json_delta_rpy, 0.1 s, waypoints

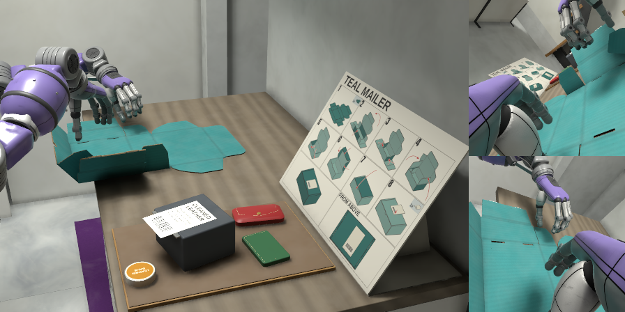R 486 -59 114, 1 4 -100, 58 81 4, 80, tips 15 -1 124, 21 94 126, 4 94 125, -12 94 122. L 597 148 52, 21 -48 -85, -30 80 -52, 45, tips 15 -16 124, 21 -76 126, 4 -76 125, -12 -77 122. Base. Camera 452 -1326 633, 27 86 -44, 95 -30 0

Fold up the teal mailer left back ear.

{"right": {"position": {"x": -1.2, "y": 14.1, "z": -57.8}, "rotation": {"roll": -1.6, "pitch": 0.4, "yaw": -2.7}, "grip": 0.82, "thumb": {"thumb_x": 0.1, "thumb_y": 0.1, "thumb_z": 0.0}, "index": {"index_x": 0.0, "index_y": 0.2, "index_z": 0.0}, "middle": {"middle_x": 0.0, "middle_y": 0.2, "middle_z": 0.0}, "ring": {"ring_x": 0.0, "ring_y": 0.2, "ring_z": 0.0}}, "left": {"position": {"x": 21.8, "y": 30.5, "z": -3.1}, "rotation": {"roll": -9.6, "pitch": -2.7, "yaw": 4.6}, "grip": 0.44, "thumb": {"thumb_x": 0.0, "thumb_y": -2.2, "thumb_z": 0.3}, "index": {"index_x": 0.0, "index_y": -0.2, "index_z": -0.6}, "middle": {"middle_x": 0.0, "middle_y": 1.3, "middle_z": -0.5}, "ring": {"ring_x": 0.0, "ring_y": 0.2, "ring_z": 0.0}}, "base": {"forward": 0.2, "left": 0.0, "turn_left": 0.0}}
